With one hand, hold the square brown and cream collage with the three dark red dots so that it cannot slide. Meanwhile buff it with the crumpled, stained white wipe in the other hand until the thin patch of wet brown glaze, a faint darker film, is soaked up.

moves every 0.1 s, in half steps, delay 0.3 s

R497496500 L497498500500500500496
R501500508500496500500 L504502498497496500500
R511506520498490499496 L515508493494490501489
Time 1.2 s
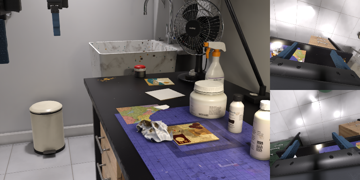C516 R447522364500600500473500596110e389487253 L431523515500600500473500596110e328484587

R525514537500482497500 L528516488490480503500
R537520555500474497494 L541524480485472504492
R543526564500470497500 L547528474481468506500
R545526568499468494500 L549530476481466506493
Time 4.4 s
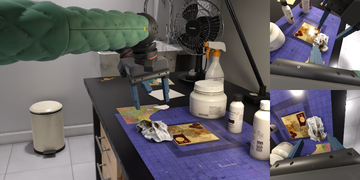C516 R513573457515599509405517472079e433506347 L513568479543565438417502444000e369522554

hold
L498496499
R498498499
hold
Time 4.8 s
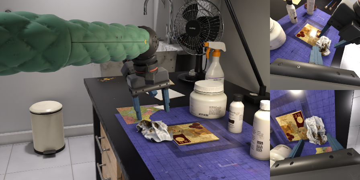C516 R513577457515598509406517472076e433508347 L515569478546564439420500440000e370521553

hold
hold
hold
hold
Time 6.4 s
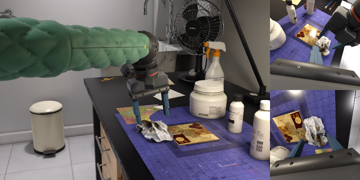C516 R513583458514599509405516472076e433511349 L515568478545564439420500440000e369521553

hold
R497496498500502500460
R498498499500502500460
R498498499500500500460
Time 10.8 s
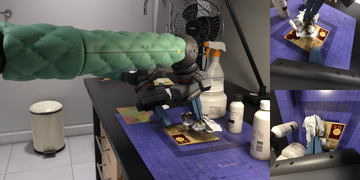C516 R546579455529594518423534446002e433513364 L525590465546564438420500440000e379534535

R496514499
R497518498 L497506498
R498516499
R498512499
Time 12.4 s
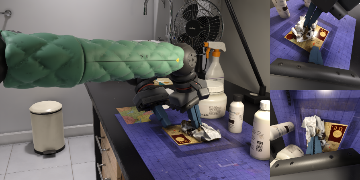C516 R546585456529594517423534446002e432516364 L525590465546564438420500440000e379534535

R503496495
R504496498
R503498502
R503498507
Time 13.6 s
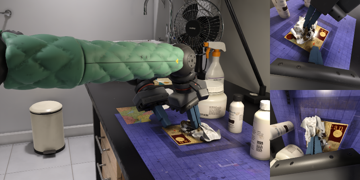C516 R545586456529594517423534446002e432517365 L525590465546564438420500440000e379534535

R505496493
R507498497
R507498505
R501498508
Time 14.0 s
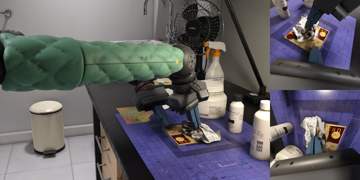C516 R546586455529594517423534446002e432517363 L525590465546564438420500440000e379534535

R498498510
R493498507
R488498506
R486496500
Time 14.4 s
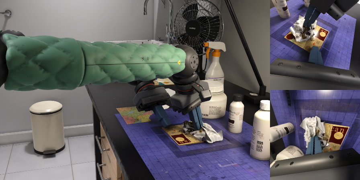C516 R547587456529594517423534446002e432518367 L526590465546564438420500440000e379534535

R486496495 L497506498
R491496489
R495498487 L498504499
R501498488
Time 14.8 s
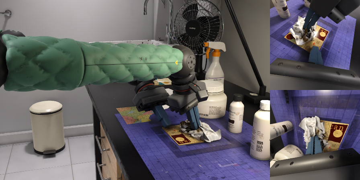C516 R545587457529594517423534446002e432518365 L525590465546564438420500440000e379534535

R506496492 L498506499
R510496497
R509498504
R504498512
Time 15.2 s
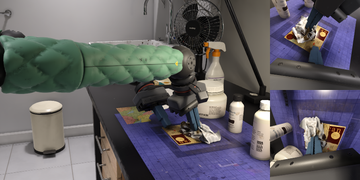C516 R545587455529594517423534446002e432518363 L526590465546564438420500440000e379534535

R498496513 L497504500
R492496511
R487496508
R483496503 L497504498
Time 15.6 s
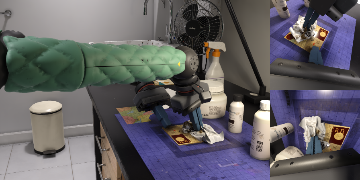C516 R547587456529594517423534446002e432519368 L526590465546564438420500440000e379534535

R482496495
R485498490
R491498484
R499496484
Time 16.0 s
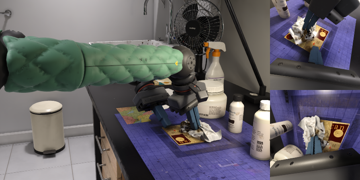C516 R545588457529594517423534446002e432519365 L525590465546564438420500440000e379534535

R505496486 L498506499
R509498491
R511498498
R511496505
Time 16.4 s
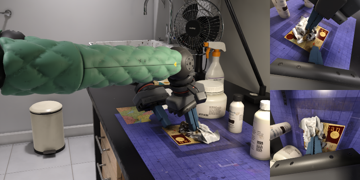C516 R545588455529594517423534446002e432519362 L526590465546564438420500440000e379534535

R508496510
R501498513
R496498512
R490498515
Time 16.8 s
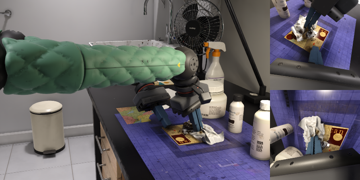C516 R547588456529594517423534446002e432519367 L526590465546564438420500440000e379534535

R486496510 L497504498
R487496505
R492496501
hold
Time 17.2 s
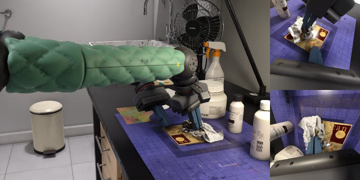C516 R546588458529594517423534446002e431520369 L526590465546564438420500440000e379534535

R496496499
hold
hold
hold
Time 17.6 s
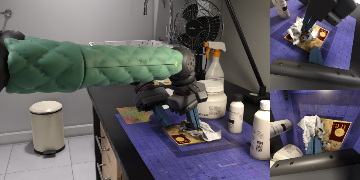C516 R545588459529594517423534446002e431520368 L525590465546564438420500440000e379534535

hold
L497504500
hold
hold
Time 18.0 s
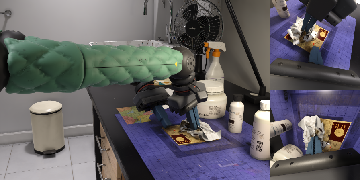C516 R545588459529594517423534446002e431519368 L525590465546564438420500440000e379534535

L497506498
hold
hold
hold
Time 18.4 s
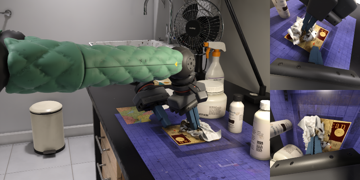C516 R545588459529594517423534446002e432519368 L525590465546564438420500440000e379534535

hold
hold
hold
hold
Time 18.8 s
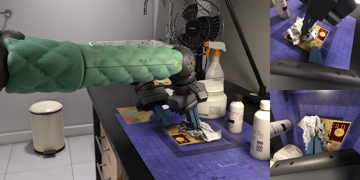C516 R545588459529594517423534446002e431520368 L525590465546564438420500440000e379534535

R497474498
R497450498
R498438499
R497444500
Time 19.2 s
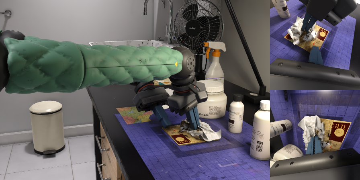C516 R545587459529594517423534446002e432519368 L525590465546564438420500440000e379534535

R497466498 L498504499
hold
L498506499
hold
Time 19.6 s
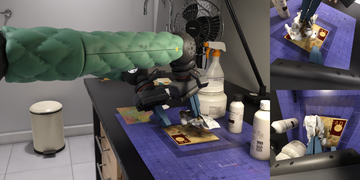C516 R545577459529594517423534446002e432514366 L525590465546564438420500440000e379534535

hold
hold
hold
hold
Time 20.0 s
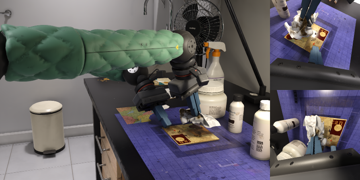C516 R545577459529594517423534446002e432514366 L525590465546564438420500440000e379534535

hold
hold
hold
hold
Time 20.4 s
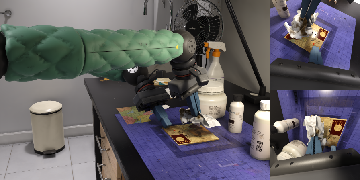C516 R545577459529594517423534446002e432514366 L525590465546564438420500440000e379534535

R498496496
R504500483
R514504466501498498500
R517512458
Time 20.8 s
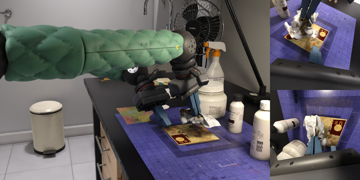C516 R545577458529594517423534446002e432514366 L525590465546564438420500440000e379534535

R514516463
R505520479
R500520490500500500500
R497516498
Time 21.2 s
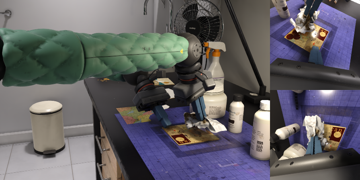C516 R549580452530594518423535446002e432516363 L525590465546564438420500440000e379534535

R497510500
R498500499
R498494499
R497492500
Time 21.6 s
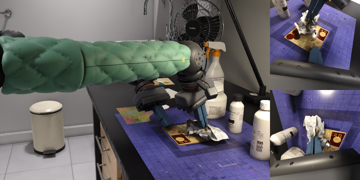C516 R549584451529594518423534446002e432519363 L525590465546564438420500440000e379534535

R496496502
R495498504
R493498503
R492498501 L498504499
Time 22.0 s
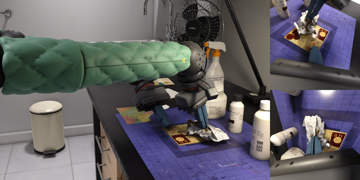C516 R549583451529594518423535446002e432519363 L525590465546564438420500440000e379534535

R491498496
R493496493
R498496489
R501496491
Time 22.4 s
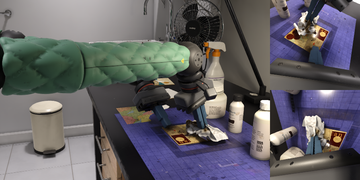C516 R549584451529594518423535446002e432519362 L526590465546564438420500440000e379534535

R503498495
R504498501
R505498503
R500496507 L496506499
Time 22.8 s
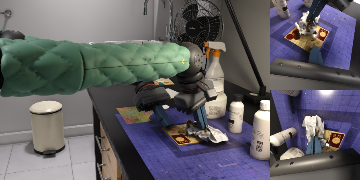C516 R549584450529594518423535446002e432519362 L526590465546564438420500440000e379534535

R496496509
R491496509 L497504500
R488498504
R487498498 L498506499
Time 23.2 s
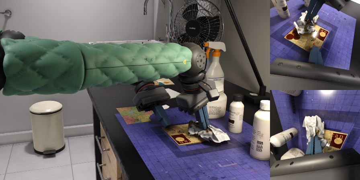C516 R550584451529594518423534446002e432519365 L525590465546564438420500440000e379534535

R487496494
R492496490 L497504498
R499498487
R504498491
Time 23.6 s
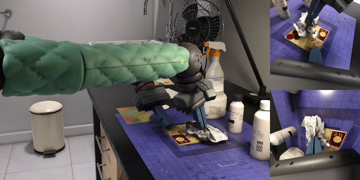C516 R548584451530594518423535446002e432519362 L526590465546564438420500440000e379534535

R506498495
R506498502 L497506500
R504498505
R500496510 L497504500
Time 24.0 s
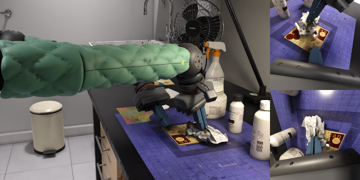C516 R549585450529594518423534446002e432520362 L525590465546564438420500440000e379534535

R495496511
R490496510
R487498505 L497504498
R484498499
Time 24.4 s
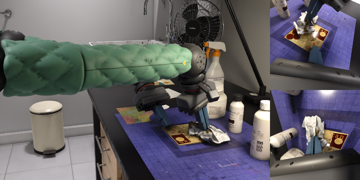C516 R550585452529594518423534446002e432520365 L525590465546564438420500440000e379534535

R486496492
R491496489
R496496488
R501498488 L498506499
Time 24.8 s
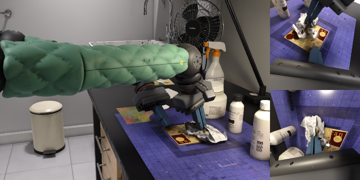C516 R548585452530594518423535446002e432520362 L525590465546564438420500440000e379534535

R504496491
R508498496
R510496500
hold
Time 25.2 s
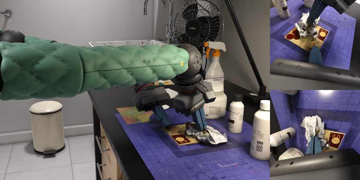C516 R548585450529594518423535446002e432520361 L526590465546564438420500440000e379534535

R499496502 L497506500
hold
R496496499 L497504500
hold
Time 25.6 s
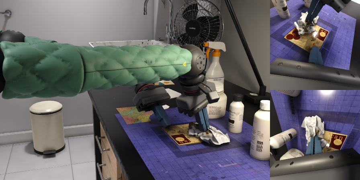C516 R550585450529594518423534446002e432521364 L526590465546564438420500440000e379534535

hold
L497504498
hold
hold
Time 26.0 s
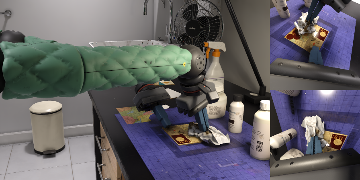C516 R550585450529594518423535446002e432521363 L526590465546564438420500440000e379534535

hold
hold
hold
R496474499
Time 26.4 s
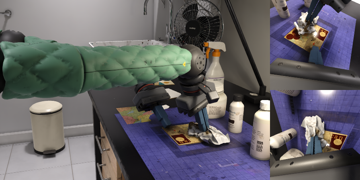C516 R550585450529594518423535446002e432521363 L525590465546564438420500440000e379534535

R492458501
R468468507
R443496511
R444520510 L498506499
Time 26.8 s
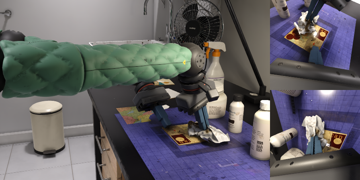C516 R550581450530594518423535446002e432519362 L526590465546564438420500440000e379534535

R461534507502500501500e498522506
R479542505e496526524
R492536501 L497506500
R497522500
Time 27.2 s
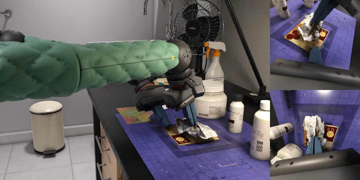C516 R540584452530594518423535446002e432520354 L525590465546564438420501440000e379534535

hold
hold
hold
L498504499
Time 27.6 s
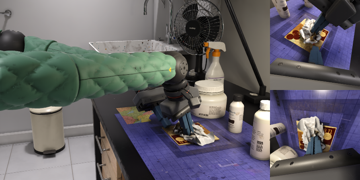C516 R540590453529594519423535446002e432523354 L526590465546564438420500440000e379534535

hold
hold
L496506499
R497496498 L496504499
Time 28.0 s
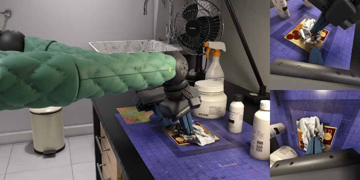C516 R540590453529594519423535446002e432523354 L526590465546564438420500440000e379534535

hold
R498498499498502499500
hold
R499498502 L498506499
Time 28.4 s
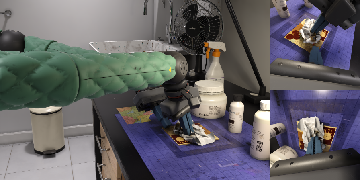C516 R539590452529594519423535446002e432523354 L525590465546564438420500440000e379534535

R496498502
R495500504
R493498503
R491498499
